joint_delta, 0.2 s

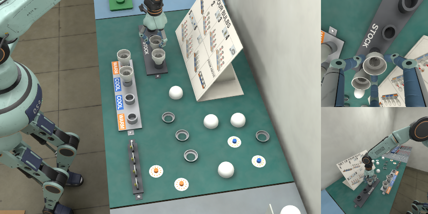R joints -36 48 75 -6 51 22, 473 359 85, 0 -1 -100, 95 30 -1, 50, tips 0 -32 146, 29 17 146, -29 16 146. Torso joints 274. Base. Camera 710 -908 1265, -11 61 -78, 99 15 -2

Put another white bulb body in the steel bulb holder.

R499469503502527498485t500508498i490494497m509495497
